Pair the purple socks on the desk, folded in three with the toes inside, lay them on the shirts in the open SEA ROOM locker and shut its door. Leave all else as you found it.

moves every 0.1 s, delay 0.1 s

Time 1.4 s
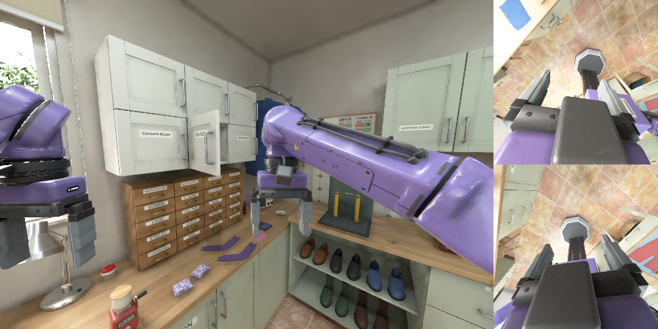C507 R518549332500600500600500504094e559529268 L422548307500600500600500504094e394537242 E498507

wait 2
L500501501501503502500
L499503502501507504500
L498505505502512508500
L497507507503518512500
L496508510504524517500
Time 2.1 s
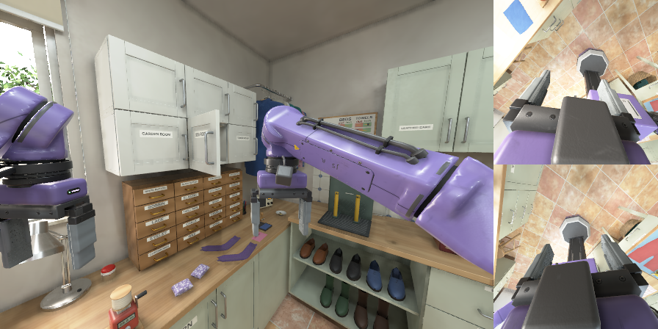C507 R518549332500600500600500504094e559529268 L422548308497600501600503499094e394537242 E498507

L496509512504530521500
L496508516504537526500
L497507519503543530500
L500504523501549535500e504498502
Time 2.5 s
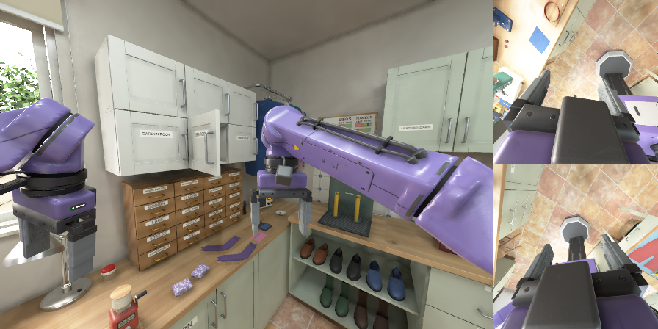C507 R518549332500600500600500504094e559529268 L420551311478597509593523471094e395536242 E498507

L504501526499554540500
L510498530497559546500
L519494533494563552500
L530491535492567560500e507496502
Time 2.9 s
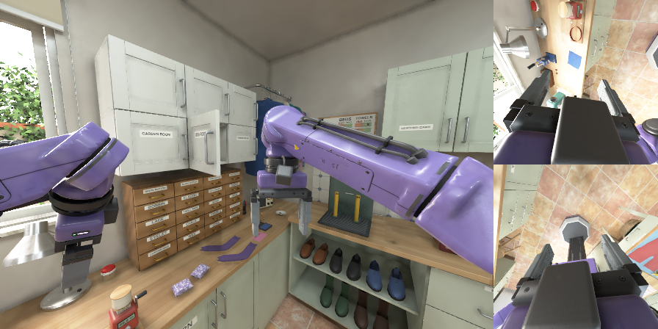C507 R518549332500600500600500504094e559529268 L421552319452583529549553430094e397535242 E498507

L544489536489570567500e507495503
L559491537489570573500
L573495536489568575500
L582504535491564573500
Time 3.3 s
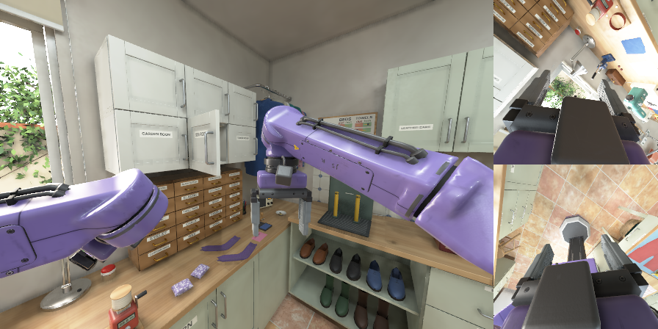C507 R518549332500600500600500504094e559529268 L432549330441549564454545423094e399533243 E498507

L588514533494560567500e511498512
L588526531495556559500e511499514
L586538528496552549500e512499516
L582549525495549540500e512501519
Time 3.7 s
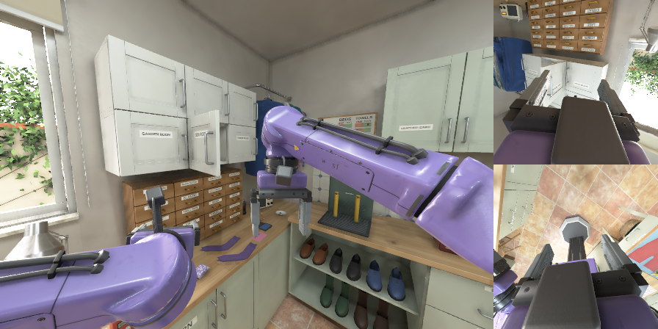C507 R518549332500600500600500504094e559529268 L457552341469519593406483472094e403532247 E498507

L577559521493547532500e512502522
L572569515490546526500e512504523
L567577506487546522500e511505524
L561583495485546520500e512507525
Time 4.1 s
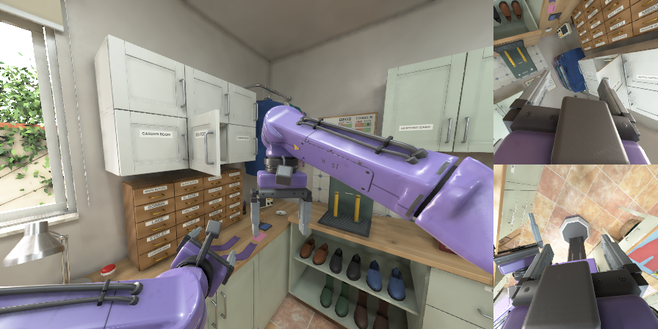C507 R518549332500600500600500504094e559529268 L482568348510521597419446520094e407532253 E498507

L555587482483546518500e511508525
L549590470482546516500e512509525
L542588458481547514500e511510525
L536582447480547512500
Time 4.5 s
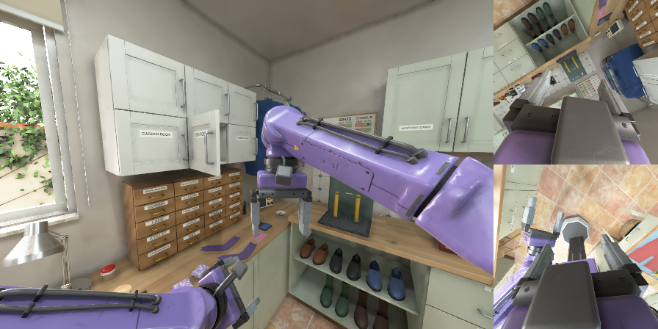C507 R518549332500600500600500504094e559529268 L500594345547542578452438562094e412534261 E498507

L530571437481549510500
L525558428482550508500e503516524
L519545423484552506500e498520523
L510533422487553506500e494523523
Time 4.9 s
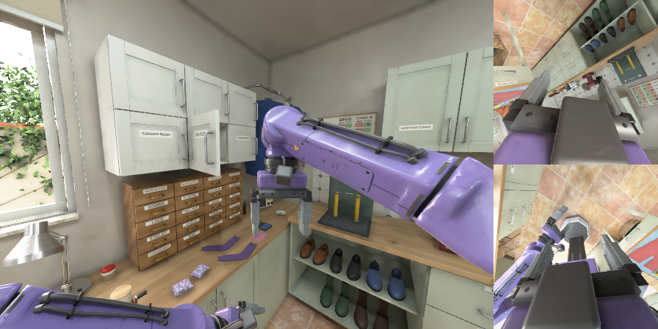C507 R518549332500600500600500504094e559529268 L511617327571560537499449586094e414538268 E498507

L500523427491553507500e489526522
L488515437496551508500e484528520
L476512450500548510500e481531518
L465511467505544512500e479533516
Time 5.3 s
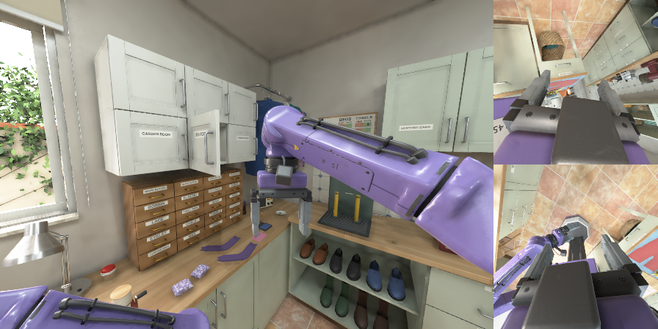C507 R518549332500600500600500504094e559529268 L514626304573567488550460577094e412545275 E498507

L457512486510539515500e478533513
L451513504514533517500e478532510
L447514520517527519500e479531508
L445514532519521520500e480529505
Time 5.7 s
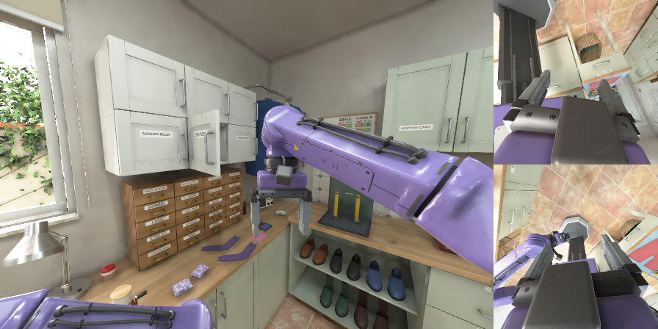C507 R518549332500600500600500504094e559529268 L502630295552578465583465543094e405554279 E498507

L445513540520515520500e481527503
L446511544520510520500e483525502
L448508546519506519500e485522501
L451504545518503518500e487519500
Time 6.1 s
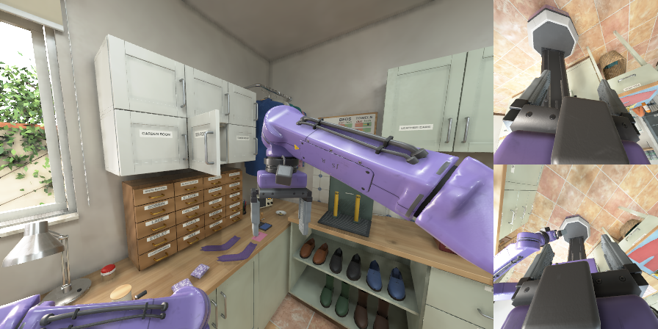C507 R518549332500600500600500504094e559529268 L486634305528592474596477518094e399563280 E498507

L455502542516501516500e489517499
L460500537514500514500e491514499
L466499532512499512500e493512499
L473498525510498510500e494509499
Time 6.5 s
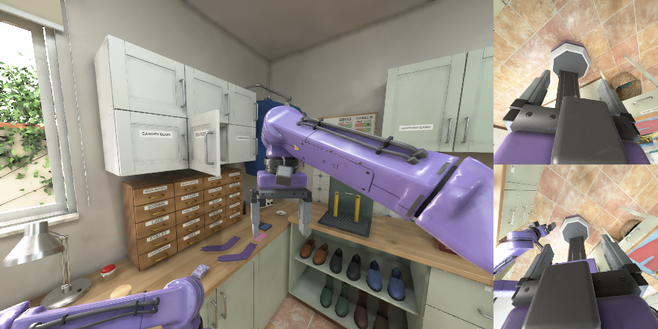C507 R518549332500600500600500504094e559529268 L471635318510599490599491511094e395569280 E498507

L480498518508498507500e496506499
L488498511e497504499
L494499506
L498500502501500501500
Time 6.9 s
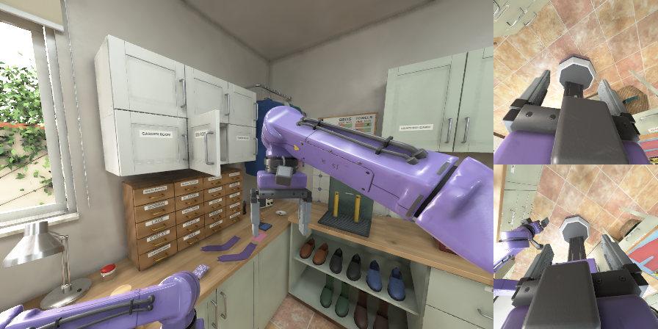C507 R518549332500600500600500504094e559529268 L464635324501600499599499512094e393571280 E498507

hold
L500500500
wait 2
R500501500
R502507501498500500500
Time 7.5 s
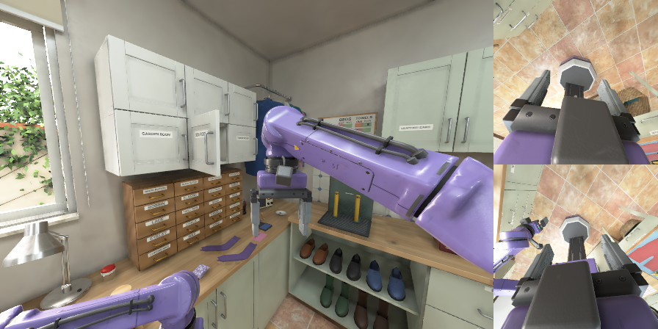C507 R518549332500600500600500504094e559529268 L464635325500600500599500512094e393571280 E498507

R506519504495500499500e509506509
R512538508491499498500e519512518
R518558511487498498500e529520528
R523576510485497497500e539529534
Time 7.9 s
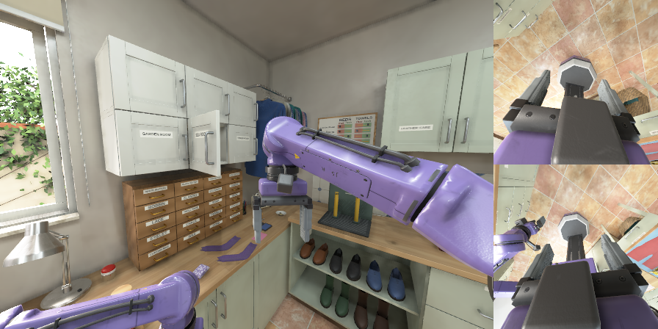C507 R520556333501600495600499504094e562531270 L464635325500600500599500512094e394572280 E498507

R527590506484496497500e548539538
R529599499485494497500e556550539
R529603492488493499500e562560536
R530601486492492501500e566569529
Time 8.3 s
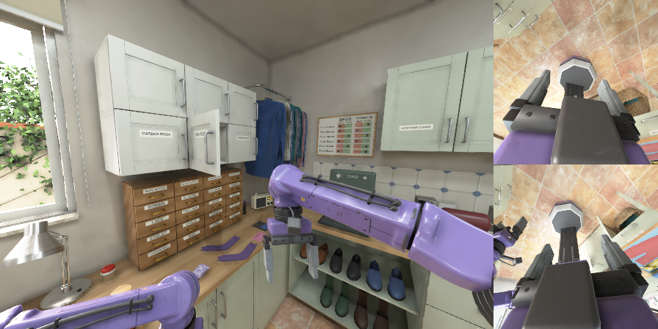C507 R528583335505597478600497509094e575541281 L464635325500600500599500512094e393571279 E498507

R530596482497493502500e567574518
R531587479502494504500e566576506
R531576478507497504500e563574494
R531565479512499505500e558568483
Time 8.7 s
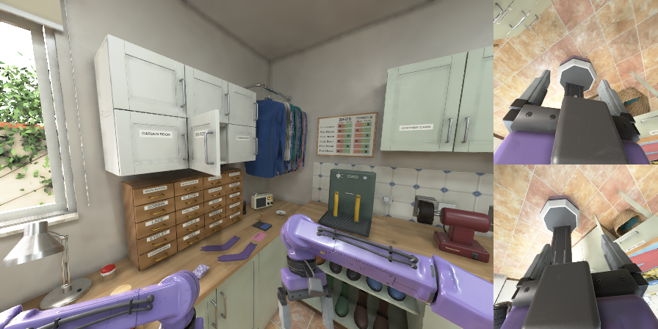C507 R537613329505597475599500517094e595563288 L464635325500600500599500512094e393571279 E498507

R530553481514501504500e553561474
R529542483515503503500e544549470
R526531486515504501500e535539470
R522522489513504500500e528528472
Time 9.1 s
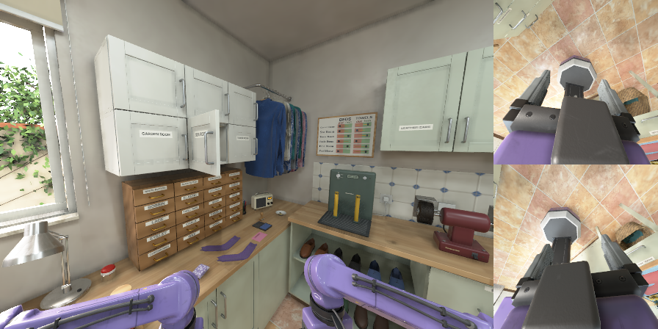C507 R546630324500599489599502516094e612583282 L463635325500600500599500512094e393571280 E498507

R516514492510503500500e520521478
R510508495506502500500e512512486
hold
hold
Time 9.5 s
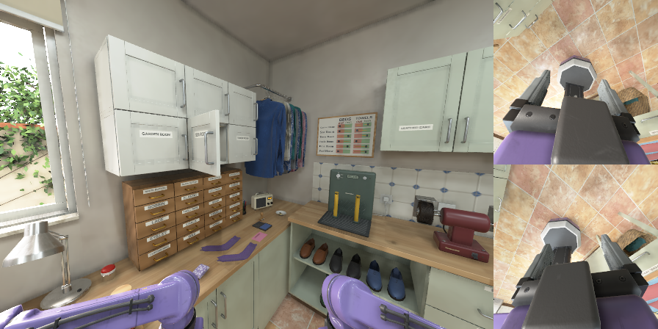C507 R551635321500600500599500513094e620591275 L464635325500600500599500512094e393572280 E498507

hold
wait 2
E500506
E500527
R500500500 E500558
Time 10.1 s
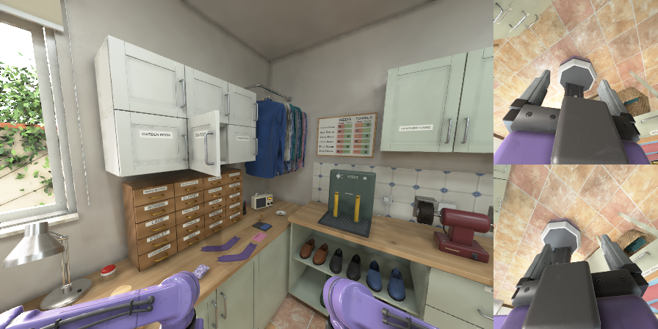C507 R551635321500600500599500513094e620591274 L464635325500600500599500512094e393572280 E498507

E501589
E501605
E501598
E500570
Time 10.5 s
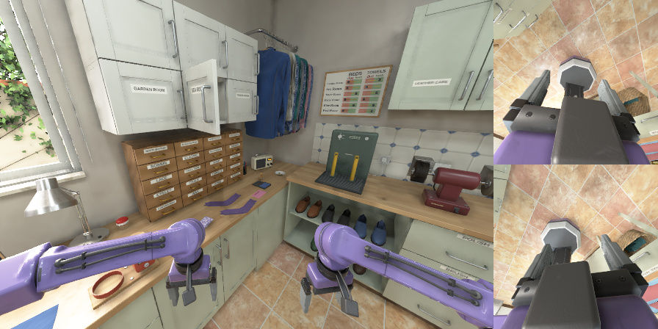C523 R551628321500600500599500512094e620584274 L464628325500600500599500512094e393564280 E498523

hold
hold
hold
hold
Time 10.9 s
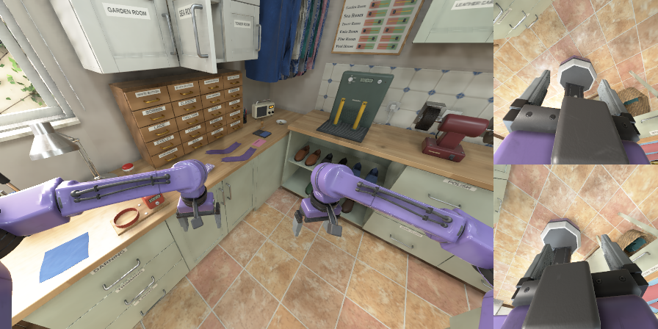C537 R551622322500600500599500512094e620578275 L464622326500600500599500512094e393558281 E498537

hold
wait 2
B503500497
B510500490
B519500481
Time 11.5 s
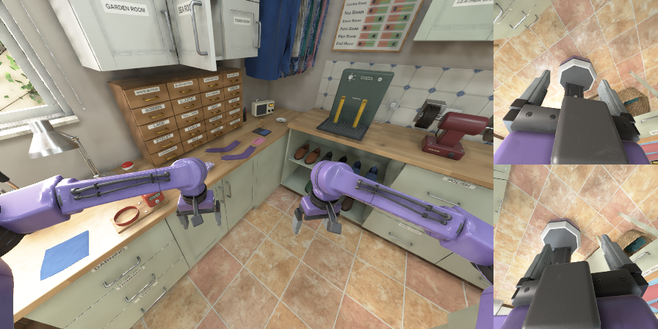C537 R551621322500600500599500512094e620578276 L464621326500600500599500512094e393558281 E498537

B529499472
R502502503 B537499464
L502501503 B545498456
B552498450
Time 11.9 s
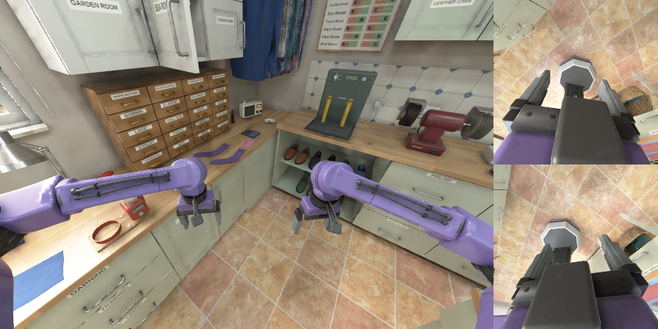C537 R552621322500600500599500512094e620578275 L464621326500600500599500512094e393558277 E498537

R501500500 B559497442
B565496438
R501501501 B569496432
B573495430
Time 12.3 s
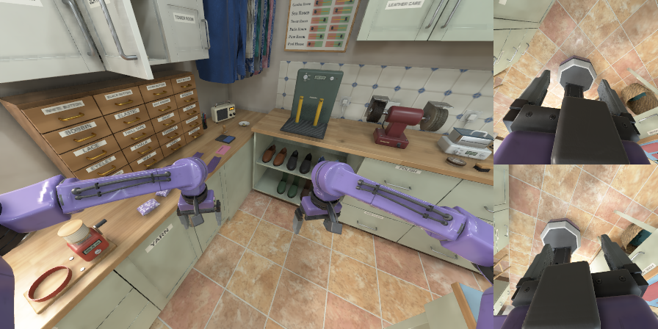C537 R552621322500600500599500512094e619578275 L464621326500600500599500512094e393558275 E498537

B575495428
B577495425
B577495427
B577494425
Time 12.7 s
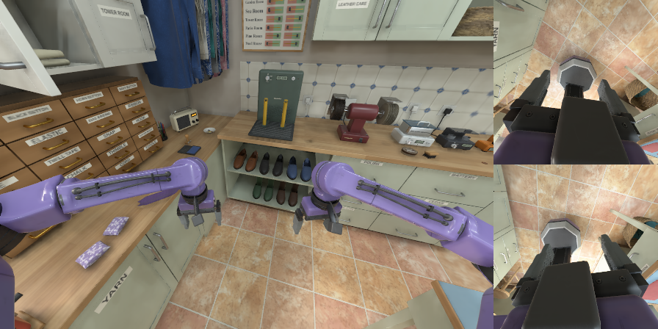C537 R552621322500600500599500512094e619578274 L464621326500600500599500512094e392558274 E498537

B575495427
B572495431
B568496437
B563496439
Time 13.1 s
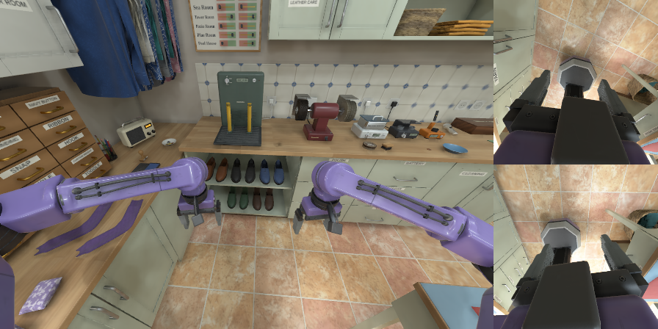C537 R552622322500600500599500512094e619578274 L464622326500600500599500512094e392558275 E498537

B557496446
B550497451
B542498461
B534498469
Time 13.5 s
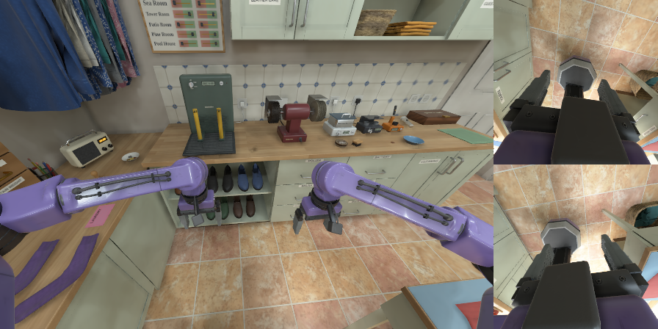C537 R552622322500600500599500512094e620578273 L464622326500600500599500512094e393558277 E498537

B526498476
R499499498 B517499484
R499499499 L499499498 B508499494
B503499501
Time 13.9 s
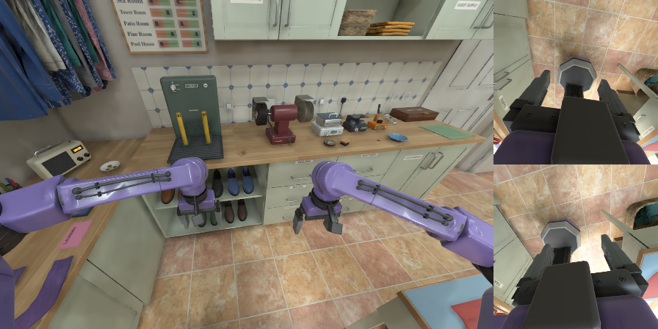C537 R552622322500600500599500513094e620578274 L464622326500600500599500512094e393558280 E498537

B503499506
R499499499 B507499513
B510499520
L499501502 B514499529
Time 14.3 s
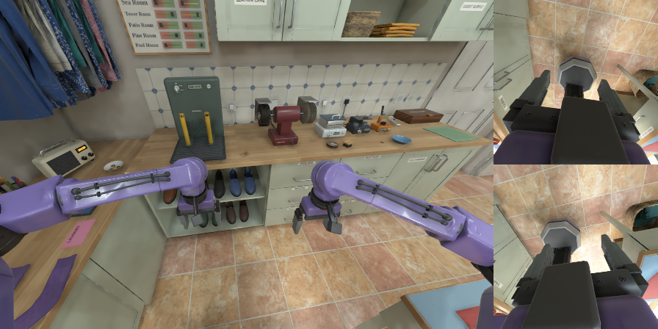C537 R551621322500600500599500512094e621578275 L464621326500600500599500512094e394558282 E498537

B517500537
R498499500 B521500545
B523500552
B526501558
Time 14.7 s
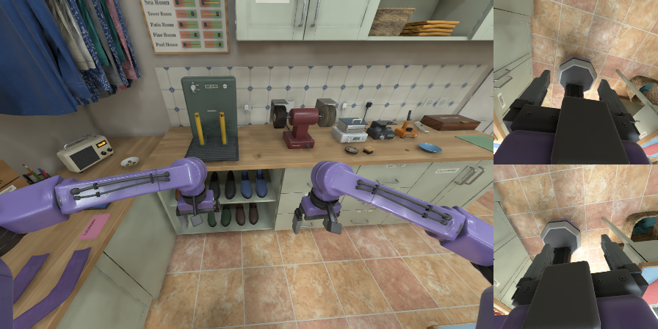C537 R551621322500600500599500513094e621578273 L463621326500600500599500512094e394558282 E498537

B528501566
R499500501 L499500500500499500500 B531502572
B534502577
B536503582
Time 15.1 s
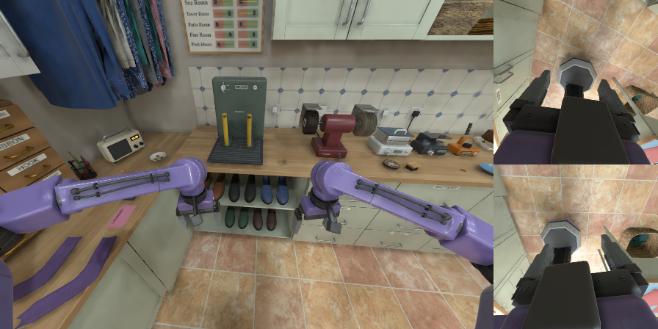C537 R551621322500600500599500512094e621578271 L463621326500600500599500513094e395558282 E498537

B538503585
B539504589
R499500500 B542504591
L499500500 B543505594
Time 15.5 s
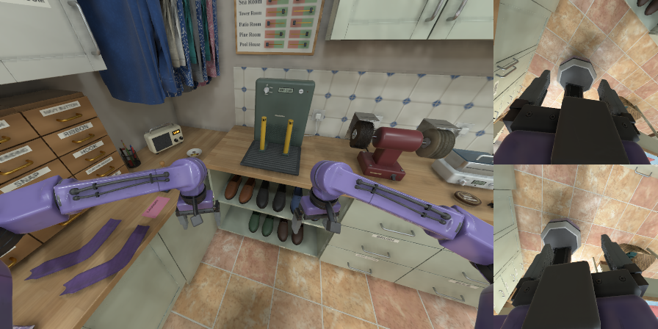C537 R551621322500600500599500512094e622578270 L463621326500600500599500513094e395558282 E498537

B544505594
B544505595
B545505594
L499500499 B546505594
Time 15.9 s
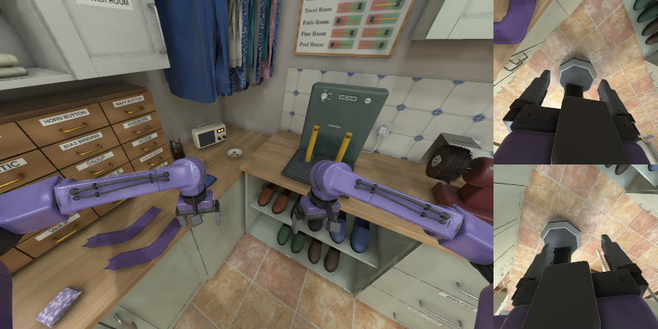C537 R551621322500600500599500512094e622578269 L463621326500600500599500513094e395558281 E498537

B546505594
B546505593
B546505592
B545505590
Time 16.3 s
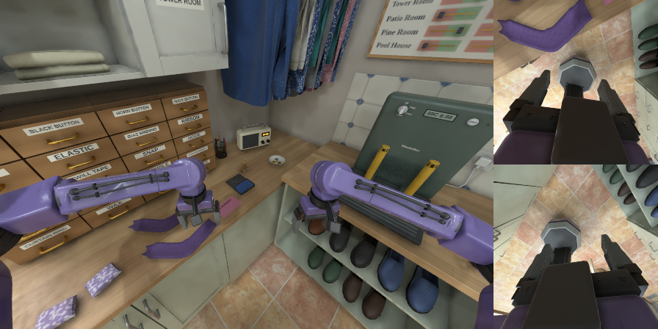C537 R551622322500600500599500513094e622578269 L463621326500600500599500513094e395558281 E498537

B544505588
B543505586
B542504582
B540504579
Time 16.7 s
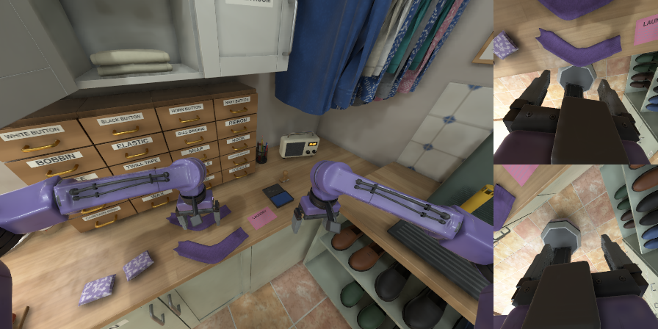C537 R551621322500600500599500513094e622578270 L463621326500600500599500513094e395558281 E498537

B538504576
B536504574
B534504568
B532503563
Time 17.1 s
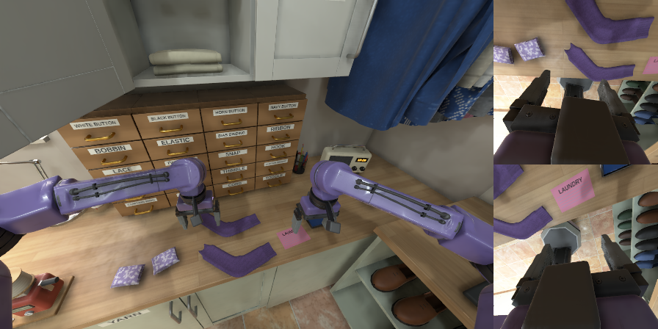C537 R551621322500600500599500512094e621578271 L463621326500600500599500513094e395558281 E498537

B530503557
R501500499 L501499499 B527503550
B524502545
L501499499 B521502538
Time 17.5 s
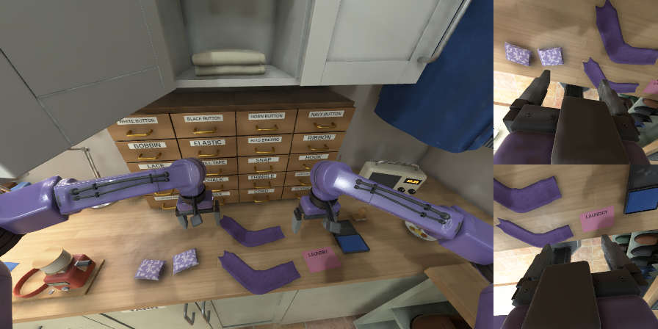C537 R551622322500600500599500513094e621578272 L463621326500600500599500513094e394558281 E498537

R501499498 B518502533
B515502528
L501500500 B511502522
B508501516
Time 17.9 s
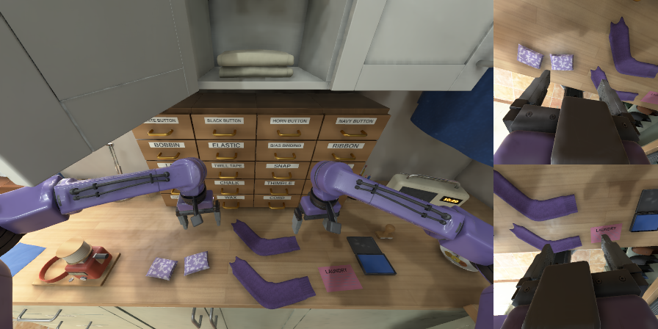C537 R551621322500600500599500513094e621578273 L463621326500600500599500513094e394558281 E498537

L501500500500501500500 B505501511
hold
R501500499
hold
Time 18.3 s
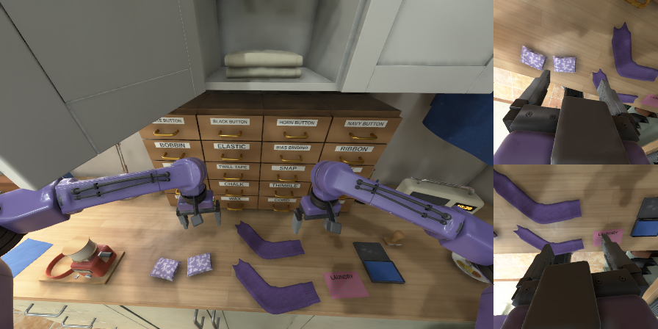C537 R551621322500600500599500512094e620578275 L464622326500600500599500512094e393558281 E498537

hold
hold
L500500500
hold
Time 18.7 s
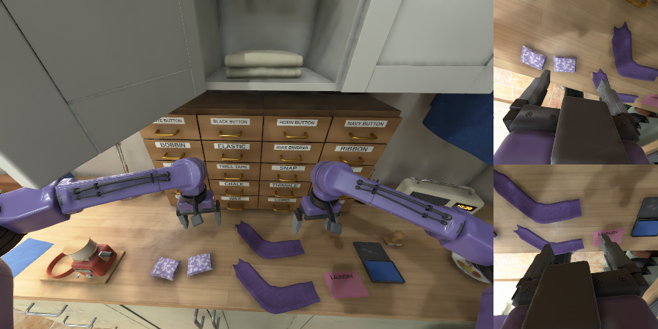C537 R551621322500600500599500512094e620578275 L464621326500600500599500512094e393558281 E498537

hold
hold
R502518504500500501484 L513515509500493500489 B500500500
R503537508500500502467 L526529518500487500478
R505554512500500503500 L538543526500481500500e540514532
